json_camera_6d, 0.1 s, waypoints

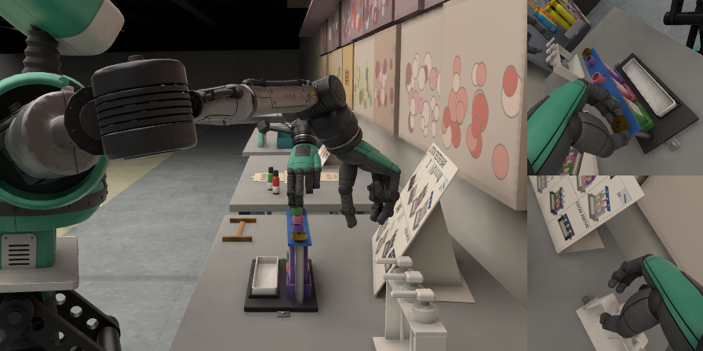R 165 67 950, 1 99 17, 87 -10 49, 38, tips 15 20 125, 24 74 125, 7 74 126, -10 40 66, -22 40 59. L 77 64 1339, 2 99 16, 13 -16 98, 19, tips 19 -29 124, 23 -65 126, 6 -61 125, -10 -43 56, -22 -42 51. Base. Camera 1297, -1 -98 -17
{"right": {"position": [0.165, 0.067, 0.950], "rotation": [-0.496, -0.143, 0.856, 0.868, -0.095, 0.487], "gripper": 0.038, "thumb": [0.015, 0.020, 0.125], "index": [0.024, 0.074, 0.125], "middle": [0.007, 0.074, 0.126], "ring": [-0.010, 0.040, 0.066], "little": [-0.022, 0.040, 0.059]}, "left": {"position": [0.077, 0.064, 1.339], "rotation": [-0.991, -0.004, 0.136, 0.135, -0.164, 0.977], "gripper": 0.019, "thumb": [0.019, -0.029, 0.124], "index": [0.023, -0.065, 0.126], "middle": [0.006, -0.061, 0.125], "ring": [-0.010, -0.043, 0.056], "little": [-0.022, -0.042, 0.051]}, "base": [0.000, 0.000, 0.000]}

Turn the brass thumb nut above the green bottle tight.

{"right": {"position": [0.163, 0.066, 0.949], "rotation": [-0.496, -0.144, 0.856, 0.868, -0.096, 0.487], "gripper": 0.039, "thumb": [0.015, 0.020, 0.124], "index": [0.024, 0.074, 0.125], "middle": [0.006, 0.074, 0.125], "ring": [-0.010, 0.040, 0.066], "little": [-0.022, 0.040, 0.059]}, "left": {"position": [0.074, 0.064, 1.339], "rotation": [-0.962, -0.022, 0.271, 0.271, -0.168, 0.948], "gripper": 0.005, "thumb": [0.017, -0.032, 0.123], "index": [0.024, -0.064, 0.125], "middle": [0.006, -0.062, 0.124], "ring": [-0.010, -0.043, 0.056], "little": [-0.021, -0.041, 0.052]}, "base": [0.000, 0.000, 0.000]}
